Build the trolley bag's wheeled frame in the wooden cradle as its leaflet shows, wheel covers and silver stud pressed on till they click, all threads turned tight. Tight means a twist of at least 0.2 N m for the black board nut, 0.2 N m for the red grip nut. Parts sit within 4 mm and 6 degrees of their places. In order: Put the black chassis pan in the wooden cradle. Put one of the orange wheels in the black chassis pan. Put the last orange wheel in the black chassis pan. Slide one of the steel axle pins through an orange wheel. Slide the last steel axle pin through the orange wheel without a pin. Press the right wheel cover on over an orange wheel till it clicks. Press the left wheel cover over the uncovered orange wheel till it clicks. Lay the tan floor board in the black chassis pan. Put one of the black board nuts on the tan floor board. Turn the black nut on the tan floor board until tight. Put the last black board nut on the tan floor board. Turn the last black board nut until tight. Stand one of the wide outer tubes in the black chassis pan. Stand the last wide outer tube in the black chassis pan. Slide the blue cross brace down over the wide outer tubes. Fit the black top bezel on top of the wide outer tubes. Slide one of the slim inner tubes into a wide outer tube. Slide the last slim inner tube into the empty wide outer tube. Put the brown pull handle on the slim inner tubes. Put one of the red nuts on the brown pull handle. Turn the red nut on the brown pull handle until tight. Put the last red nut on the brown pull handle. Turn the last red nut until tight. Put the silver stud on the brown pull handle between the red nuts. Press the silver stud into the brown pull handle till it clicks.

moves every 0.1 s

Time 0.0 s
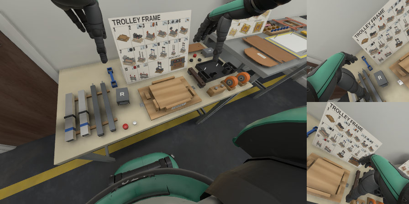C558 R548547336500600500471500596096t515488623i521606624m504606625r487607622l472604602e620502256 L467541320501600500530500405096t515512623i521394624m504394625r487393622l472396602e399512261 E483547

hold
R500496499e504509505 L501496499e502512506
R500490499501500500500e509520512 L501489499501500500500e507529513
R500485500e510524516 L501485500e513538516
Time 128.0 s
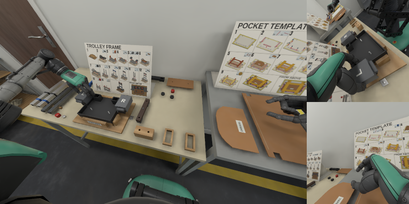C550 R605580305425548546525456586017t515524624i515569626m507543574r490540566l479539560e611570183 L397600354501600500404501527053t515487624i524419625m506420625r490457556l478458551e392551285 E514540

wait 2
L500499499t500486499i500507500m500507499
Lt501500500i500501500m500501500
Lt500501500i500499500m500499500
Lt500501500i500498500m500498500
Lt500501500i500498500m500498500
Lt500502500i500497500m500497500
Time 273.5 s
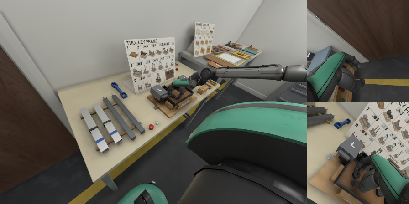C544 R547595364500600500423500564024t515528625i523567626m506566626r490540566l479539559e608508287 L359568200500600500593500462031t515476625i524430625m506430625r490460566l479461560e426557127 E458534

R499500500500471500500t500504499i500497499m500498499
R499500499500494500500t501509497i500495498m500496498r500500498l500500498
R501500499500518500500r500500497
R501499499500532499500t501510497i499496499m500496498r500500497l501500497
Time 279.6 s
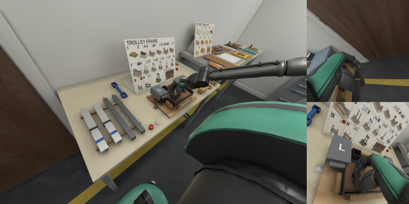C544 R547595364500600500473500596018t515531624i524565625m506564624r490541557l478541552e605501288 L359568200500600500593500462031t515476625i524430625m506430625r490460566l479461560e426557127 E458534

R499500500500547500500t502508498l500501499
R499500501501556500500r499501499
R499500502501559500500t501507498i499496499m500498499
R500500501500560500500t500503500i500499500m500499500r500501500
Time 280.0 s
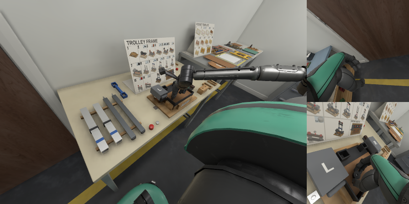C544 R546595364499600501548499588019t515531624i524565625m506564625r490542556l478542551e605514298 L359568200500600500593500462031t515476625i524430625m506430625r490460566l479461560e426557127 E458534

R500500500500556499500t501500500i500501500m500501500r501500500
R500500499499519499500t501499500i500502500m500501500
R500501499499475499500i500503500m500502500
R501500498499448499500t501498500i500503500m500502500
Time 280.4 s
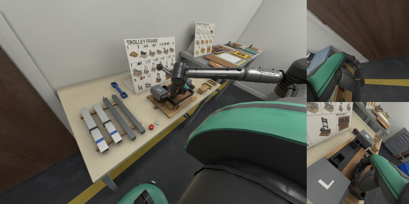C544 R546595364500600501555499583023t516528624i524567625m506566625r491542556l478542551e603521304 L359568199500600500593500462031t515476625i524430625m506430625r490460566l479461560e426557127 E458534

R501500497499441499500t499498500i500503500m500503500
R501500498499440500500
R501501499499442501500t499498500r500499501l500499501
R501500499499453501500t500498500
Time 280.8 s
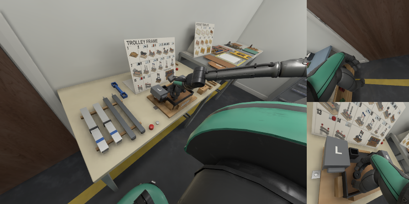C544 R547595364501600500479500598028t515527624i523570625m506568625r491541557l478541551e605504290 L359568200500600500593500462031t515476625i524430625m506430625r490460566l479461560e426557127 E458534

R501500499500467501500l500500501
R500500500500475501500
R500500500500478501500e491488502
R502499501501480500500e507509498
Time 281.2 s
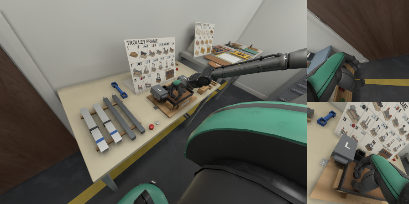C544 R547595363501600500447501585029t515525624i524570625m506569625r491541557l478541552e601496289 L359568200500600500593500462031t515476625i524430625m506430625r490460566l479461560e426557127 E458534

R502499502501478500500t500503500i500496500m500497500r499500509l501498508
R501500501500474500500t500504500i500495500m500496500
R499501500500469500500i500495500m500496500
R499500499500467500500t500504499i500498499m500499499r500500501l500500501
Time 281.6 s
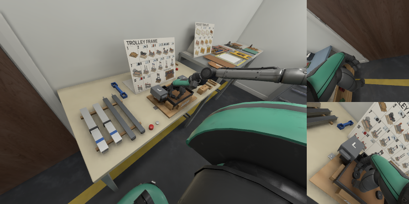C544 R547595364500600500420500560022t515529624i524566626m506565625r490541566l479539560e609511287 L359568200500600500593500462031t515476625i524430625m506430625r490460566l479461560e426557127 E458534

R499500499500480500500t501512496i499494498m500496498r500500498l500500498
R500500499500505500500t501515495i499493497m500495497r500500497
R500500499500525499500t501517494i499492497m500493497r500500497l501500497
R501499500500532500500t502519493i499490497m499492497r500500497
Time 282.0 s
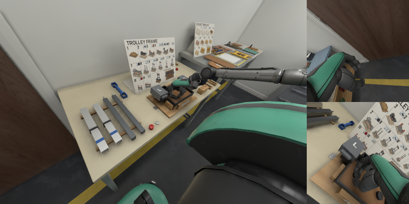C544 R547596364501600500426501567018t515532623i524565624m506565624r490540563l479539557e610512287 L359568200500600500593500462031t515476625i524430625m506430625r490460566l479461560e426557127 E458534

R500499500500529500500t503520493i498489497m499490497r500500497l501501498
R499499500500524500500r500500497l501500498
R498499499500520500500i498487497m500489497r500500497l500500498e477470507
R499499499500519501500t502518494i498489497m500491497l500500498
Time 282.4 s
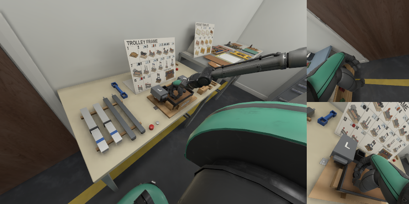C544 R547595364501600500451500587017t515532623i524564625m505564624r490540559l479540554e600495289 L359569200500600500593500462031t515476625i524430625m506430625r490460566l479461560e426557127 E458534

R499499500500520501500t502516495i499490497m500492497r500501497l500500498e513517496
R500500500500523500500t502513496i499493498m500494498l500501498
R500500500500535500500t502511497i499494498m501495498
R499500500500548500500t501509498i499495499m501496499r499501499l500501499
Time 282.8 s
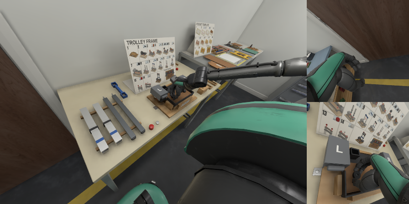C544 R547595363500600500489500599018t515532624i524565625m506564624r490541557l479541552e605502289 L359568199500600500593500462031t515476625i524430625m506430625r490460566l479461560e426557127 E458534

R499500501501557500500t501508498m500496499l500501499
R499500501501559500500t501507498i499496499m500497499
R500500501500560500500t501503499i500499499m500499499r501500500
R500500500500558500500t501500500i500501500m500501500l500499501
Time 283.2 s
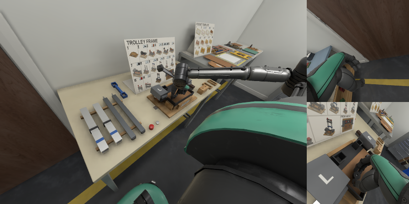C544 R546595363499600501565500576020t514530624i524564625m506564625r490542556l478541551e603518302 L359568199500600500593500462031t515476625i524430625m506430625r490460566l479461560e426557127 E458534

R500500499499540499500t501500500i500502500m500501500
R500500499499518499500t501499500i500503500m500502500
Rt501499500i500503500m500503500
Rt501498500
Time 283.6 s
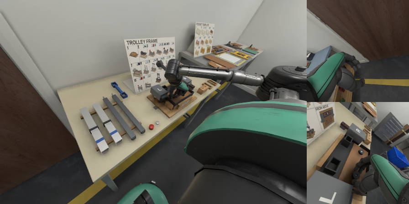C544 R546595363500600501582499557025t514528624i524568625m506567625r491542556l478540552e600529309 L359568200500600500593500462031t515476625i524430625m506430625r490460566l479461560e426557127 E458534

hold
hold
Rt500498500i500501500m500501500r499500503l501499503
R500500499500499500500t500498500r499499504
R500500500500483500500t500498500m500501500r500499507
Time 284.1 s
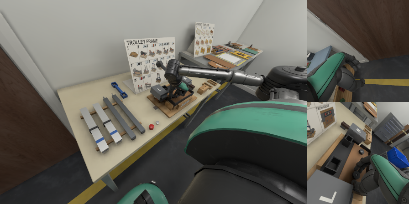C544 R546595363500600500581499559028t515525624i524569625m506569625r490541560l479539555e600529309 L359568199500600500593500462031t515476625i524430625m506430625r490460566l479461560e426557127 E458534

R500501500499461500500t500498500r500499505l500500502
R501500499499445500500i499501500r500500504
R501500498499440500500l500500502
R501500498499441500500t499498501
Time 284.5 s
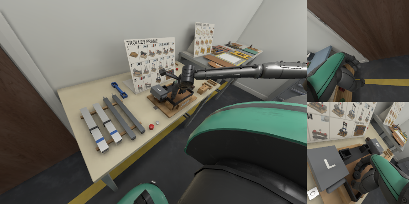C544 R546595364501600500521500598030t516525624i523570625m506569625r490540565l478539557e604511297 L359568200500600500593500462031t515476625i524430625m506430625r490460566l479461560e426557127 E458534

R501500498499442501500t499498501r500500501l500500502
R501500499500451501500
R502500500501465501500
R502500500500475501500l501500501
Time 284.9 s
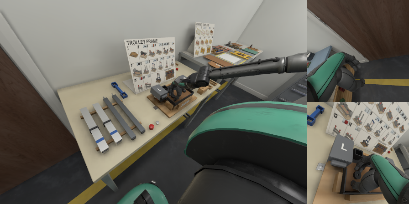C544 R547595363501600500462501592031t516524625i523570625m506569625r490540566l478539558e603499289 L359568200500600500593500462031t515476625i524430625m506430625r490460566l479461560e426557127 E458534

R502500500500479501500t498499500e487483503
R502500502501480500500e501501500
R502500502501480500500t498501500
R501500501500477501500t500506500i500497501m500496501
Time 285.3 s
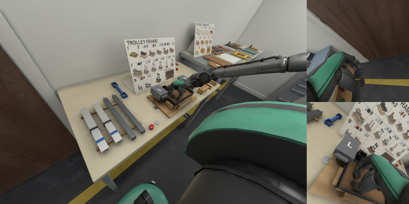C544 R547595364501600500437501578031t515524625i523570625m506569625r490540566l479539559e603499288 L359568200500600500593500462031t515476625i524430625m506430625r490460566l479461560e426557127 E458534

R501500501500471501500
R499500501500467500500i500495500m500495500
R499500500500472500500t501506499m500497499
R499501499500494500500t501514495i499493497m500494497r500500497l500500498
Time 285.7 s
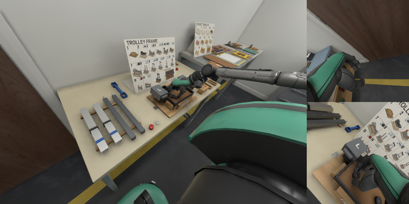C544 R547595364500600500413501549020t516530624i523566626m506565625r490540566l479539559e611516288 L359568199500600500593500462031t515476625i524430625m506430625r490460566l479461560e426557127 E458534

R500500499500518500500t501513496
R501500499501531499500t500504498i500499499m500499499r500500497l501500497
R500499499501530500500t502507498i500496499m500497498r500500497
R500499500501524500500t503513496i499492498m500493497l501500498e470452507
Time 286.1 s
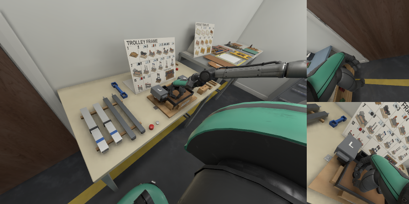C544 R547595364501600500437501578019t514532623i524566625m506565624r490540562l479539556e606504287 L359568200500600500593500462031t515476625i524430625m506430625r490460566l479461560e426557127 E458534

R499499500500519500500t503516495i499491498m499491497r500500497l500500498
R498500499499517500500t503514496i499493498m499493498l500500498e475472508
R498500499500517501500t502511497i499494499m500495499r500501497l500500498
R499500499500517501500t503511497l500501498
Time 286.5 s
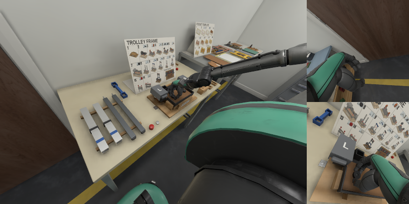C544 R547595364501600500457500590018t514532623i524565625m506564625r490541558l479540553e598493290 L359568199500600500593500462031t515476625i524430625m506430625r490460566l479461560e426557127 E458534

R500500500500518500500t503512497i499494499m500494498r500501498
R500500500500528500500t504513496i498492498m500493497l500501499
R499500500500544500500i498493498r499501499l500501499
R499500501500555500500t503511497i499494498m500495498r499501499
